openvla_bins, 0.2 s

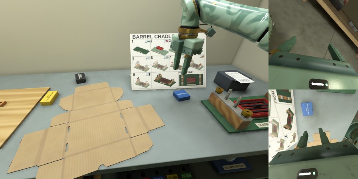R 185 -83 492, 0 83 56, 39 52 -76, 38. L -285 941 137, 29 88 -38, -82 2 -57, 110. Base. Head -14 34. Camera 1237, 0 -83 -56

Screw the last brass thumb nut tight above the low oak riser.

128 128 128 128 128 128 89 128 128 128 128 128 128 255 136 168 143 128 128
